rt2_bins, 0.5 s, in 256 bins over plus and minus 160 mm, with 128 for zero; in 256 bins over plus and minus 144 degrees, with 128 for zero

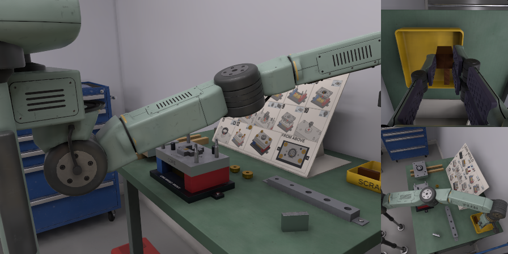R 830 -323 944, 0 0 -100, -100 5 0, 23. Base. Camera 76 -605 1188, 56 79 -24, 81 -58 -4

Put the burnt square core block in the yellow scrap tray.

0 128 128 95 128 128 128 255 128 128 128
